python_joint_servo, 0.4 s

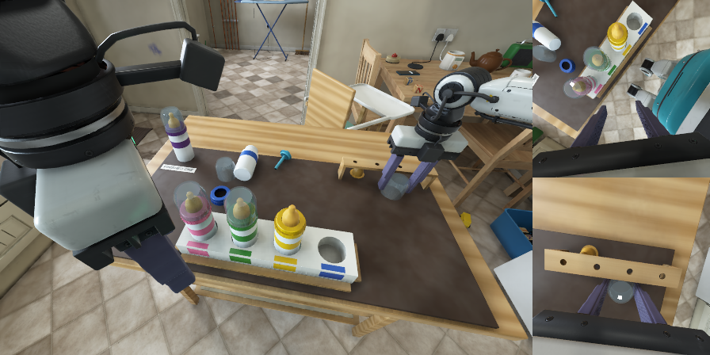R joints 102 52 -109 84 -82 81 -140, 524 -344 897, 1 0 -100, -17 -98 0, 56. L joints 111 36 -72 130 122 -101 -134, 262 115 1068, 0 0 -100, -81 -59 1, 66. Torso joints 339. Base. Head 0 46. Camera 154 -1 1309, 70 0 -72, 0 -100 0
right.servo_j([1.781, 0.910, -1.905, 1.464, -1.428, 1.411, -2.445])
right.gripper.move(0.056)
left.servo_j([1.929, 0.629, -1.260, 2.269, 2.138, -1.755, -2.338])
left.gripper.move(0.066)
torso.move(0.339)
base.move(0.000, 0.000, 0.000)
head.move(0.002, 0.798)

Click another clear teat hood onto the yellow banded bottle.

right.servo_j([1.881, 0.927, -1.862, 1.554, -1.386, 1.535, -2.379])
right.gripper.move(0.040)
left.servo_j([1.927, 0.727, -1.250, 2.312, 2.155, -1.772, -2.386])
torso.move(0.340)
